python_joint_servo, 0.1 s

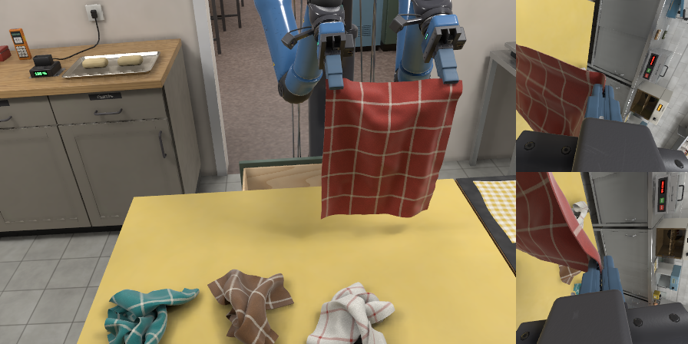R joints -20 27 127 -17 -100 -81, 612 -85 1178, 82 0 -57, 57 0 82, 6. L joints -12 26 129 -10 -101 95, 613 140 1176, 82 0 -58, 58 -1 82, 2. Torso joints 681. Base. Camera 1492 -210 1547, -84 -4 -54, -1 100 -7
right.servo_j([-0.357, 0.469, 2.209, -0.292, -1.738, -1.412])
right.gripper.move(0.006)
left.servo_j([-0.212, 0.447, 2.255, -0.177, -1.754, 1.656])
left.gripper.move(0.002)
torso.move(0.681)
base.move(0.000, 0.000, 0.000)

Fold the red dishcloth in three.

right.gripper.move(0.007)
left.servo_j([-0.212, 0.447, 2.255, -0.177, -1.755, 1.656])
left.gripper.move(0.000)
